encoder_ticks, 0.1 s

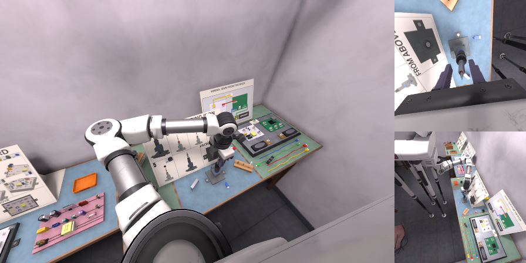R joints -29 94 89 131 87 88 158, 531 -215 159, 0 0 -100, -99 -17 0, 40. Torso joints 668. Base. Camera 247 -24 681, 67 -21 -71, -30 -95 0
1716,3115,3063,3539,3034,3052,3849,40,668,0,0,2048

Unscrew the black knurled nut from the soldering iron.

1719,3103,3088,3542,3060,3041,3901,40,668,0,0,2048
